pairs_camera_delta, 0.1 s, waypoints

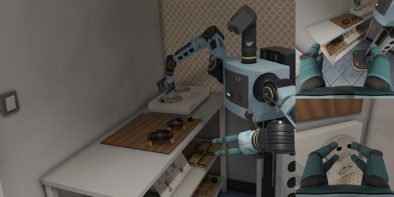R 112 -55 2209, -14 76 64, -81 -46 36, 31, tips 19 -24 132, 19 23 131, -19 24 131, -19 -24 131. L 273 139 1060, -26 18 95, 94 -16 29, 112, tips 19 66 131, 19 -66 131, -19 -66 131, -19 66 131. Base. Camera 775, -9 -95 -30

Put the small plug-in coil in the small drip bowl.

R: position x=+15 y=+80 z=-139 rotation rx=-8.3 ry=+14.0 rz=+11.4 grip=-1 index index_x=+0 index_y=+0 index_z=+0 middle middle_x=+0 middle_y=+0 middle_z=-1 ring ring_x=+0 ring_y=+0 ring_z=-1 | L: position x=+1 y=+0 z=+0 rotation rx=+0.0 ry=+0.0 rz=+0.1 | base forward=+0 left=+0 turn_left=+0.0
